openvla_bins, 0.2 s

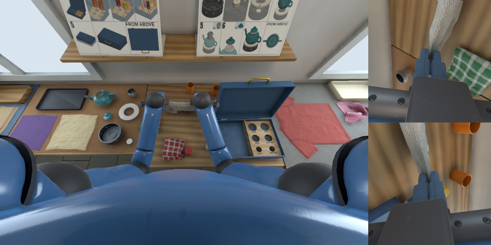R 78 -118 800, 0 -11 99, 0 -99 -11, 6. L -127 -121 797, 0 -12 99, -1 99 12, 6. Base. Head 0 63. Camera 851, 0 -45 -89

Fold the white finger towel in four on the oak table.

128 116 120 144 128 128 20 128 117 119 143 128 128 20 128 128 128 128 128
